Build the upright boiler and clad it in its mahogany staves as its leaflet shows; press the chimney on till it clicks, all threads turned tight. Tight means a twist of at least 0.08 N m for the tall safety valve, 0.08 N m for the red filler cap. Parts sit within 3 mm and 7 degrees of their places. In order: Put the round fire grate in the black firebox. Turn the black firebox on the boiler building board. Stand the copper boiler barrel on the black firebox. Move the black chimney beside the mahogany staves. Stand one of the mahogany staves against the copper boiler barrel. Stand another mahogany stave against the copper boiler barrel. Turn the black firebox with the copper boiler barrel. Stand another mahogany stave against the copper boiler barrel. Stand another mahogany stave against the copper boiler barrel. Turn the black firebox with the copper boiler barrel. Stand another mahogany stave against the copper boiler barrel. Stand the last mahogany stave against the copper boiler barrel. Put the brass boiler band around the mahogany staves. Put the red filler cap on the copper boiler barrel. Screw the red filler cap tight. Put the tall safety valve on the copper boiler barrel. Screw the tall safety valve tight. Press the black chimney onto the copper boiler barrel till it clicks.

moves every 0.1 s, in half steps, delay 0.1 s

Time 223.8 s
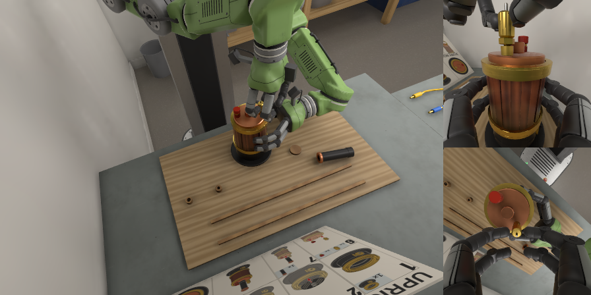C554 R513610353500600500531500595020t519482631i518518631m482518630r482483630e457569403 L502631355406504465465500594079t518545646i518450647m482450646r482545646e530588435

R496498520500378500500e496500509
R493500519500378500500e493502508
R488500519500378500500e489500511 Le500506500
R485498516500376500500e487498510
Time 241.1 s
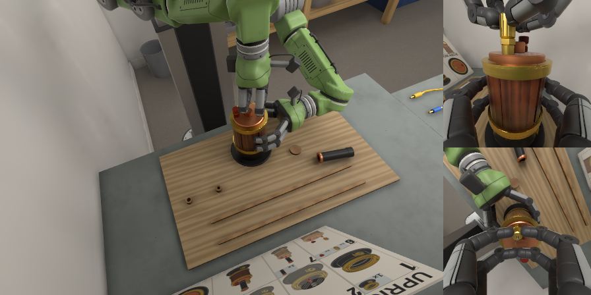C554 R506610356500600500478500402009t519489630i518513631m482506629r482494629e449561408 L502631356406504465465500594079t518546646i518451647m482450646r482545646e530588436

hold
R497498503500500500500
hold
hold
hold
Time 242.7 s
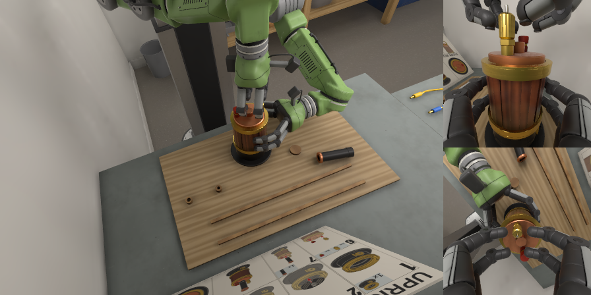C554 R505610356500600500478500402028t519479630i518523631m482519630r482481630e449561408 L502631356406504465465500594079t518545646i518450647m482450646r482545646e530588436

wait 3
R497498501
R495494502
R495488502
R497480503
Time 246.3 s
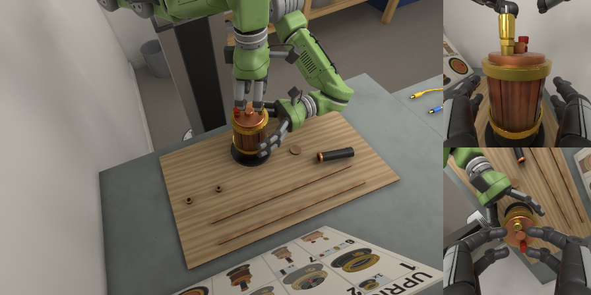C554 R505605356500600500478500402027t519479630i518522631m482521630r482479630e450559407 L502631355406504465465500594126t518572647i518427647m482427647r482573647e530589436

Lt500501500
hold
R497496501 L499498502t500493500i500505500m500505500r500495500
R497490501 L503498503t500487500i500510500m500511500r500489500
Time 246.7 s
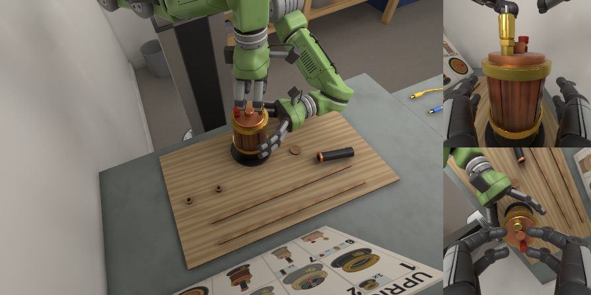C554 R505605356500600500478500402027t519479630i518522631m482521630r482479630e450559407 L502631355406504465465500594126t518574647i518426646m482426646r482574646e530589436

R493482497499500497500 L510498506t500488500i500512500m500512500r500487500
R481474488499496491500e489504496 L523496512t500491500i500511500m500512500r500488500e505496498
R464470472500492485500e475512492 L539492516501500498500t500494500i500511500m500512500r500488500e519488497
R440470452500486474500 L555484520502502494500t500496500i500511500m500512500r500488500
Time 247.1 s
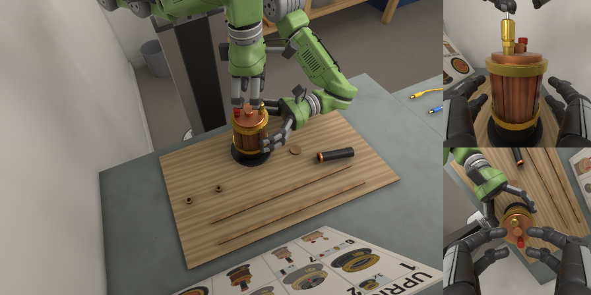C554 R502600353506600499481500402027t519479630i518522631m482521630r482479630e447560407 L507631357406504465465500594101t518558647i518442647m482442647r482557647e532588436

R422474436499482465500 L565470522503504488500t500496500i500511500m500512500r500488500
R410482425499478461500 L568454519506508479500t500494500i500511499m500512497r500488496
R403484420498476458500 L566442514510510470500t500492500i500511495m500512492r500488491
R402486417498476456500 L561440505513510458500t500491500i500512490m500513487r500487486
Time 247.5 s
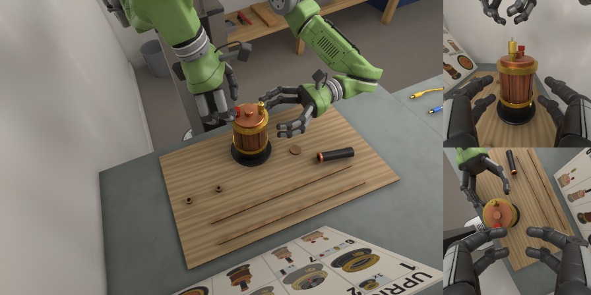C554 R488596341528596501494503400027t519479630i518522631m482521630r482479630e438562405 L520624361406515468468500595083t518553647i518454646m482456645r482543645e536584437

R407484419498478456500 L553450498517510448500t500491498i500513485m500512487r500488488
R417488428499480461500 L542468491517508442500t500491494i500511488m500504493r500496493
R431490442498484469500 L536486485519506437500t500491490i500503493m500503496r500497497
R451492461497488480500 L530504480520504435500t500491488i500503498m500502499
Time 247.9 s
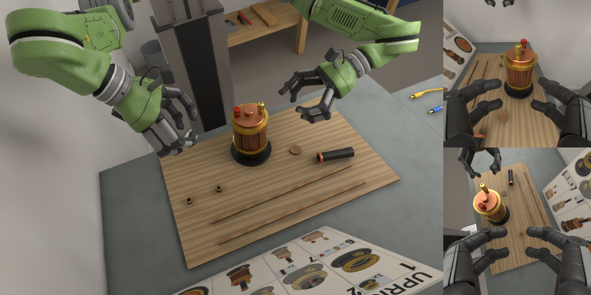C554 R469593323557582508511501401027t519479630i518522631m482521630r482479630e425562393 L531618360420556478474500596053t518539641i518470631m482468632r482531631e537574436

R471494480498494488500 L527512476519502432500t500489493i500504499m500502499r500498499
R488496493498498495500 L527520476517502431500t500491500i500513496m500511496r500489496
L529524477514500432500t500503502i500501500m500501500r500499500
L530530473515502437500t500501496i500497501
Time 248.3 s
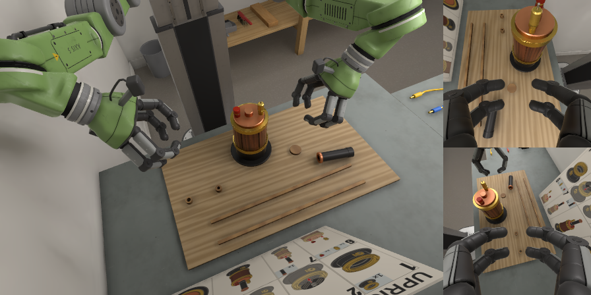C554 R465592320561579509515500401027t519479630i518522631m482521630r482479630e423561390 L538623354455588489475500597037t518530636i518477628m482475629r482524629e532573431

L534536469512504442500t500500494
L541542463509506450500t500498497i500501499m500502499r500498499
L546548460508508458500t500494499i500512496m500512495r500488496
L546548460506510468500t500499499i500499500m500499500r500501500
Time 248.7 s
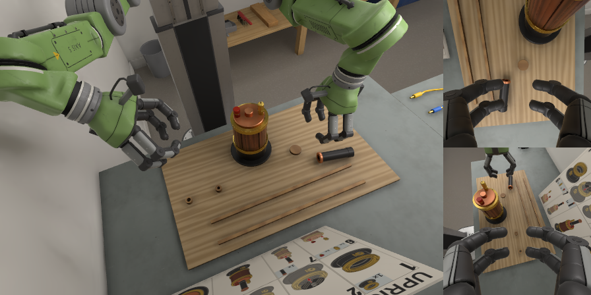C554 R466592320561579508514499401027t519479630i518522631m482521630r482479630e423561390 L546630348485599497478500598041t518530631i518473630m482473630r482527630e530574424

L541542467503510477500t500499499i500496502m500496502r500504502
L531532478500506485500t500502499
L520518489499504491500t500501500m500497501
Re500508494 L507508499e504498491
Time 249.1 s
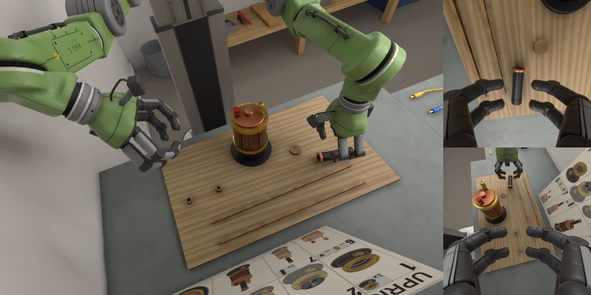C554 R466592320561579508514500401027t519479630i518522631m482521630r482479630e423561390 L555638342499600500483499599041t518529630i518472631m482472631r482528631e531574416

Li500499500r500501500
hold
hold
L499500502
hold
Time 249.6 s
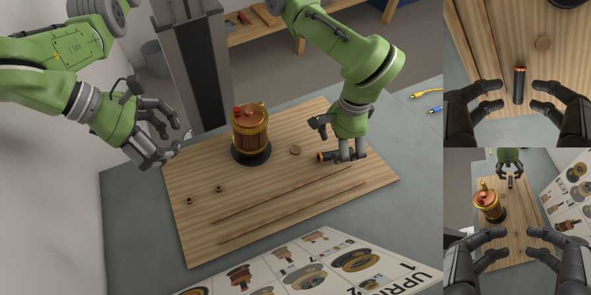C554 R466592320561579508514500401027t519479630i518522631m482521630r482479630e423562390 L555639341500600500484500599042t518529631i518471631m482472631r482529631e531573415

hold
hold
R502498505
hold
hold
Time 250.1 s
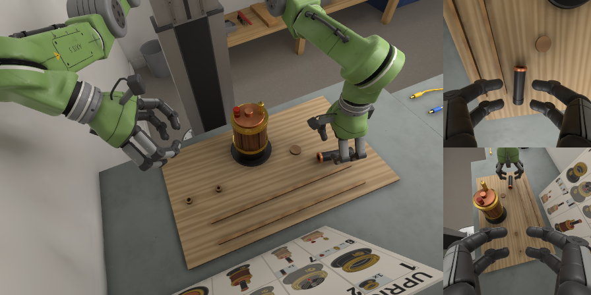C554 R466592320561579508514500401027t519479630i518522631m482521630r482479630e423562390 L555639341500600500484500599042t518529631i518471631m482472631r482529631e531574415

hold
L500508504e501490496
L500520504
L501534507500502500500
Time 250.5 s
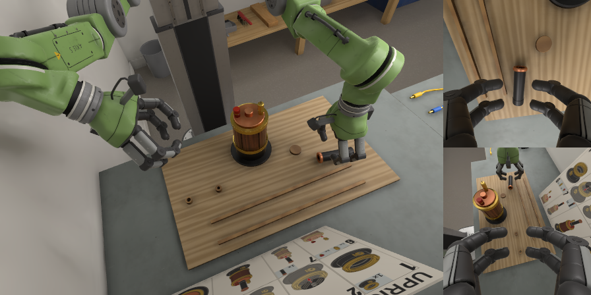C554 R466592320561579508514500401027t519479630i518522631m482521630r482479630e423562390 L555640341500600500484500599042t518529631i518471631m482472631r482529631e531573415

L503546510500504500500
L503544510
L501536507498502499500
L500524504
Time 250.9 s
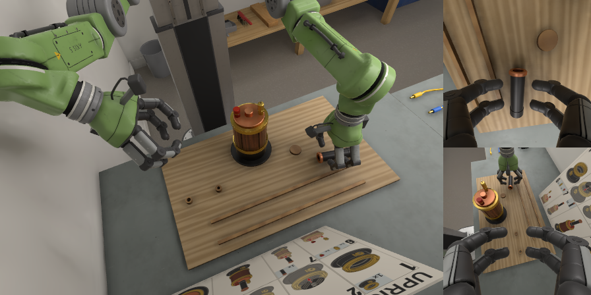C554 R466592320561579508514500401027t519479630i518522631m482521630r482479630e423562390 L556649343500600501486499599042t518529631i518471631m482472631r482529631e531575415

L499518502
L499510502
L499506504
hold
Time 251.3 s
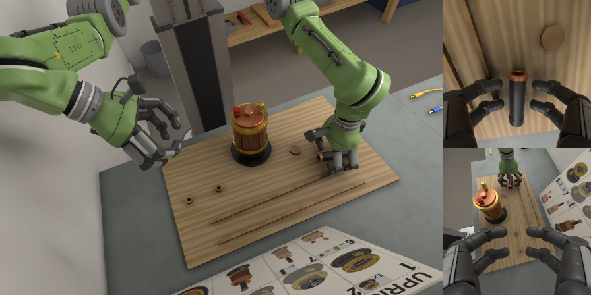C554 R466592320561579508514500401027t519479630i518522631m482521630r482479630e423562390 L556652343500600500486500599042t518529631i518471631m482472631r482529631e531576415

hold
hold
Lt500496500i500503500m500503500r500497500
Lt500494500i500505500m500505500r500495500
Li500505500m500505500r500495500
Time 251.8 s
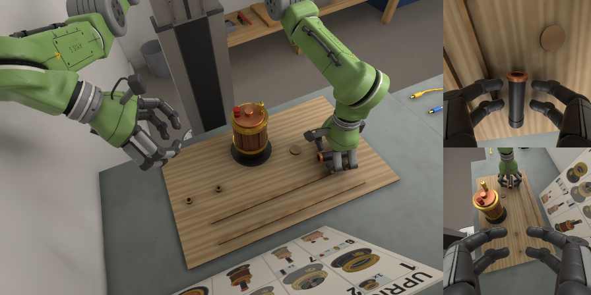C554 R466592320561579508514500401027t519479630i518522631m482521630r482479630e423562390 L556653343500600500486500599039t518527631i518472631m482473631r482528631e531576415

Li500505500m500505500r500495500
Lt500498500i500505500m500505500r500495500
Li500505500m500505500r500495500
Lt500498500i500505500m500505500r500495500
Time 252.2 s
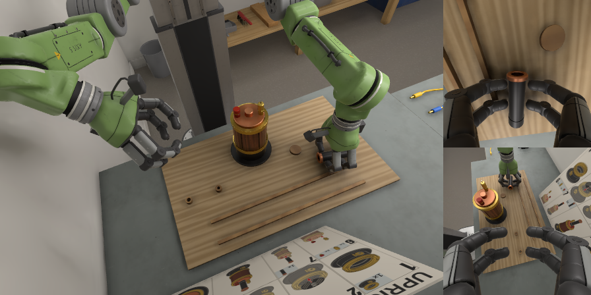C554 R466592320561579508514500401027t519479630i518522631m482521630r482479630e423562390 L556653343500600500486500599027t518522631i518479631m482480631r482521631e531576415

Lt500497500i500505500m500505500r500495500
Lt500496500i500501500m500500499r500500499
Lt500496500r500500499
Lt500498498i500507496m500507496r500493496
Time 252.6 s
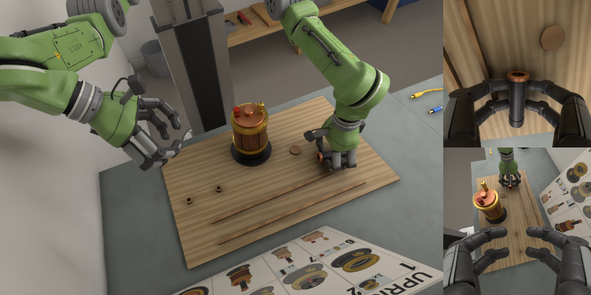C554 R466592320561579508514500401027t519479630i518522631m482521630r482479630e423562390 L556653343500600500486500599023t518520631i518481631m482481631r482520631e531576415

Lt500492495i500518491m500519491r500482491
Lt500486491i500526483m500527484r500474484
Lt500484490i500525483m500526483r500473483
Li500524484m500525484
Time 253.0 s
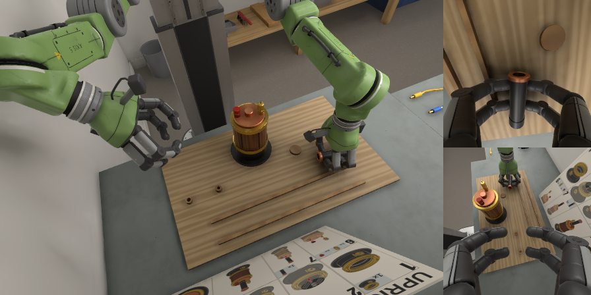C554 R466592320561579508514500401027t519479630i518522631m482521630r482479630e423562390 L556653343500600500486500599019t518519630i518484629m482484629r482519630e531576415

Li500524486
Lm500525485
hold
hold
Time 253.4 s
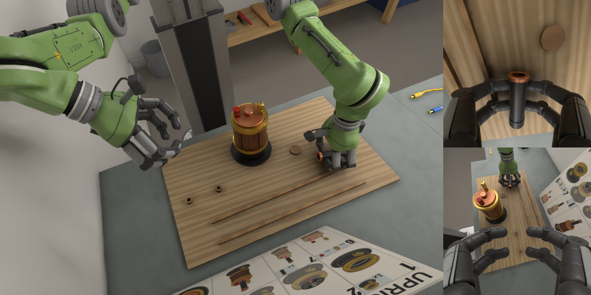C554 R466592320561579508514500401027t519479630i518522631m482521630r482479630e423562390 L556653343500600500486500599019t518519629i518484629m482483629r482518630e531576415

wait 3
L499496502
L499492502
L501480503
L501468503
L501442503
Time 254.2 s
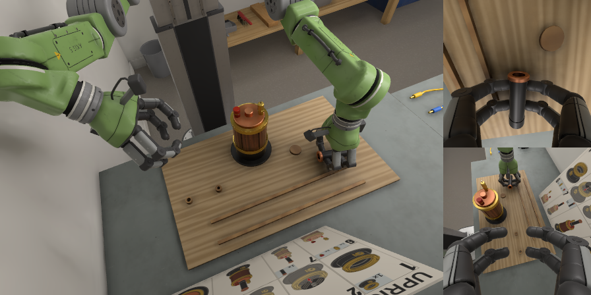C554 R466592320561579508514500401027t519479630i518522631m482521630r482479630e423562390 L556650343500600500486500599019t518519629i518484629m482483630r482518630e531576416

L499418504
L499392502500496500500
L499378502502490501500
L499370502502486501500e503448488
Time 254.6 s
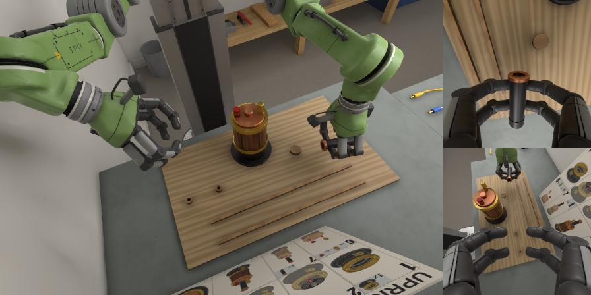C554 R466592320561579509514500401027t519479630i518522631m482521630r482479630e423562390 L556633343500600499484501599019t518519629i518484629m482483630r482518630e530570417

L497370503502484501500
L492370503501486503500
L490370504501490503500
L489368506501494503500
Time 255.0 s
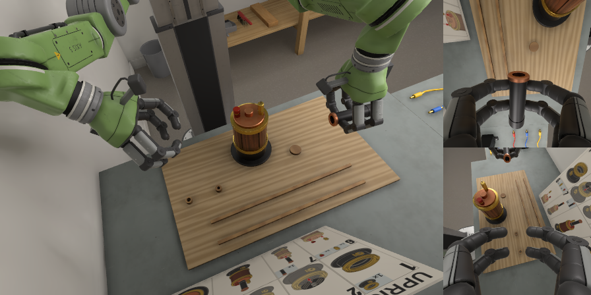C554 R466592320561579509514500401027t519479630i518522631m482521630r482479630e423562390 L555610343500600499475501597019t518519629i518484629m482483630r482518630e531561416

L487366506501496503500
L485368505500496504500
Re501502496 L480374507500496506500e500410489
L466390510499494508500
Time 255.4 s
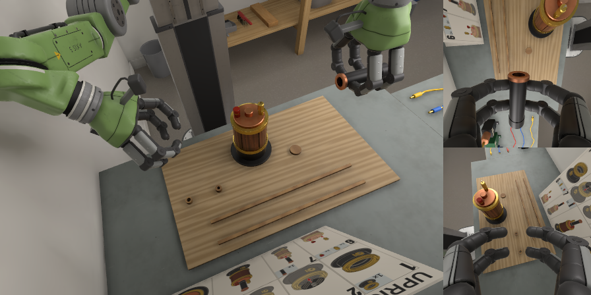C554 R466592320561579508514500401027t519479630i518522631m482521630r482479630e423562390 L552584343498600498472501596019t518519629i518484630m482483630r482518630e530543415

L449414514497492512500e490448503
L425444519494490519500e483478515
L407470523491488527500e478500532
L404488524487486538500
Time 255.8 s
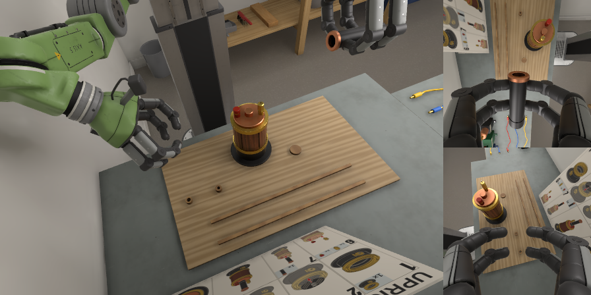C554 R466592320561579509514500401027t519479630i518522631m482521630r482479630e423562390 L540565346488599494466502594019t518519629i518484630m482483630r482518630e527533420

L413498523482488549500
R501498503 L431500522473490560500
R503500503500500500500 L442504520468492569500
L449506518466494575500
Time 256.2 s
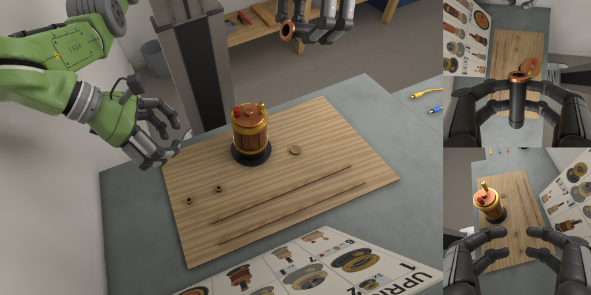C554 R466592320561579509514500401027t519479630i518522631m482521630r482479630e423562390 L523564349462590480458502591019t518519629i518484630m482483630r482518630e526543427

R501498503 L450508517466496575500
L448512516466496575500
L448522516465496570500
L454546514467496564500
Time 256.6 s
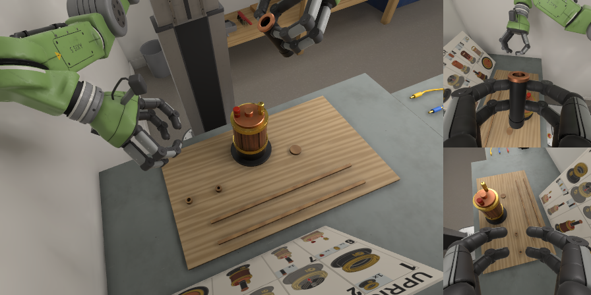C554 R466592320561579509514500401027t519479630i518522631m482521630r482479630e423562390 L511565352423548458453501588019t518519629i518484630m482483630r482518630e526566444

L461570512470496559500
L468590511476496549500
L475598507482496538500
L483590506488498525500
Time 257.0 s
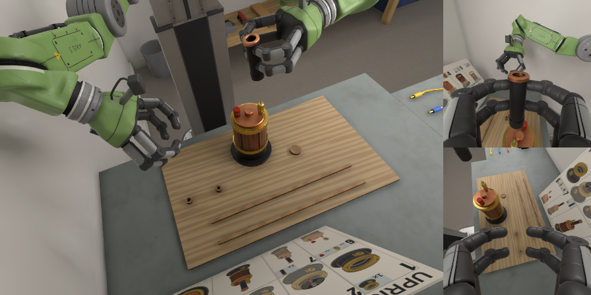C554 R466592320561579509514500401027t519479630i518522631m482521630r482479630e423562390 L502579353413508451450500587019t518519629i518484630m482483630r482518630e521580453

L490572504494498515500
L494552504
L499540504499500502500
L499524502
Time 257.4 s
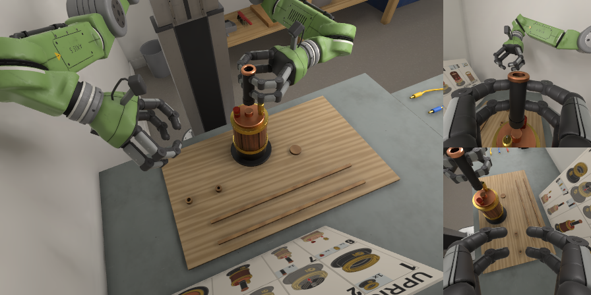C554 R466592320561579509514500401027t519479630i518522631m482521630r482479630e423562390 L501592354414498450450499586019t518519629i518484630m482483630r482518630e520583454

L499514502
hold
L500500504
hold
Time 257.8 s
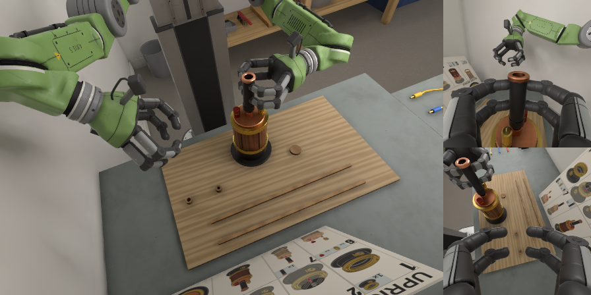C554 R466592320561579509514500401027t519479630i518522631m482521630r482479630e423562390 L500596354414497450450499586019t518519629i518484630m482483630r482518630e521584453

Lt500484490i500524484m500525485r500474485
L499498502
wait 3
L499502502501500498500
L497504501501500496500
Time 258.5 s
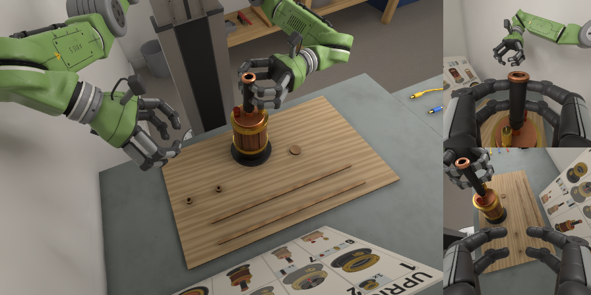C554 R466592320561579509514500401027t519479630i518522631m482521630r482479630e423562390 L500596354414498450450499586019t518518629i518484629m482483630r482518630e521584453

L496506499502500494500
L496508499
L497508501503500497500
L499508502
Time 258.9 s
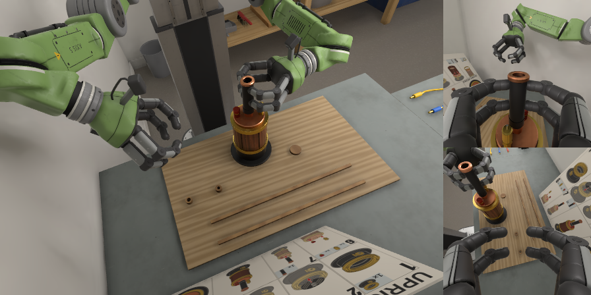C554 R466592320561579509514500401027t519479630i518522631m482521630r482479630e423562390 L500598353414501450450499586019t518518629i518484629m482483630r482518630e521584453

L501510503
L501512503
L499514504
L499510502
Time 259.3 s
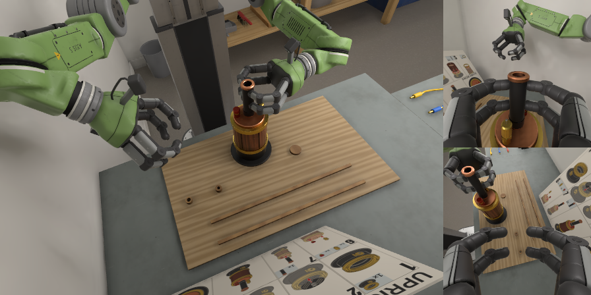C554 R466592320561579509514500401027t519479630i518522631m482521630r482479630e423562390 L500600353414502450450499586019t518518629i518484629m482483630r482518630e521585453

L499506502
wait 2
L499500502
L499504502
L499506502
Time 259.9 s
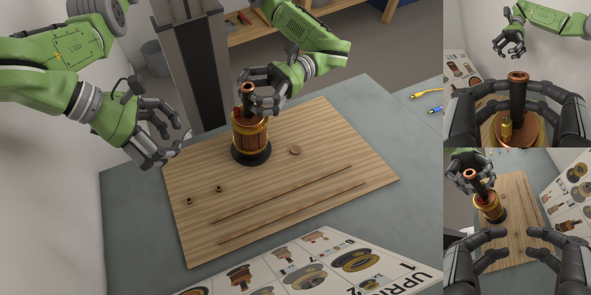C554 R466592320561579509514500401027t519479630i518522631m482521630r482479630e423562390 L500601353414502450450499586019t518518629i518484629m482483630r482518630e521585453

L501510503
L499514502
L499516502500500500500
L499518502
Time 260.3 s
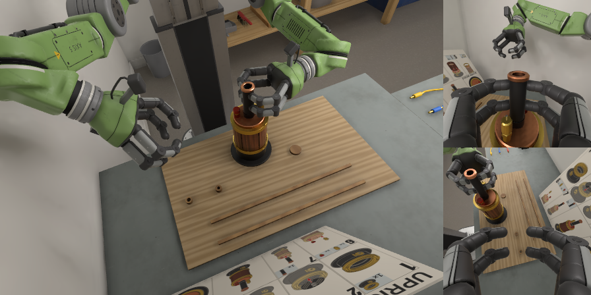C554 R466592321561579509514500401027t519479630i518522631m482521630r482479630e423562390 L500602353414502450450499586019t518518629i518484629m482484630r482518630e521585452

L499520502
Lt500485491m500525484r500474483
hold
hold
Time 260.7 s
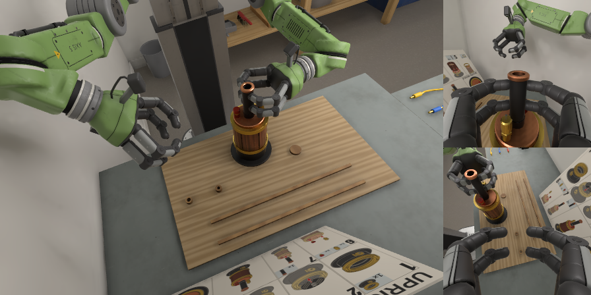C554 R466592321561579508514500401027t519479630i518522631m482521630r482479630e423562389 L500602353414501449449500586019t518519629i518484629m482484630r482518630e521585452

L499516502
L501512503
L501506503
L499502502
L499498502
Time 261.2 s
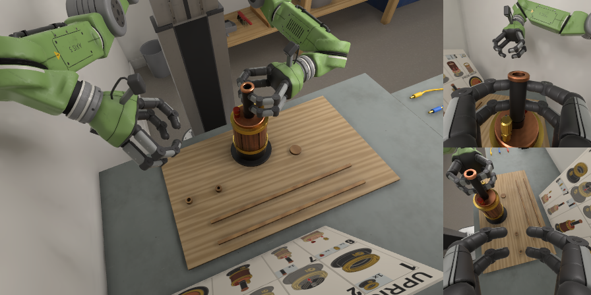C554 R466592320561579509514500401027t519479630i518522631m482521630r482479630e423562389 L500602353414502449449499586019t518519629i518484629m482484629r482518630e521585453

L501496503
hold
hold
hold
